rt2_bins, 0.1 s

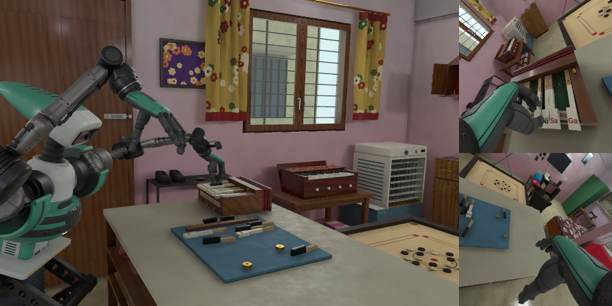R 482 -241 359, 0 0 -100, 100 0 0, 96, tips 15 -12 123, 21 106 124, 4 106 125, -13 107 122, -28 104 102. L 568 454 135, 0 1 -100, -60 -80 -1, 18, tips 15 -30 125, 24 -64 125, 6 -63 125, -10 -40 66, -21 -40 59. Base. Camera 693 -1095 466, -4 99 -13, 100 5 2

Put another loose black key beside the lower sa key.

0 128 128 128 128 128 128 0 128 128 128 128 128 128 128 128 128 128 128 128 128 128 128 128 114 126 128 128 96 207 128 128 128 128 128 128 128 128 128 128 128 128 128 128 128 128 128 128
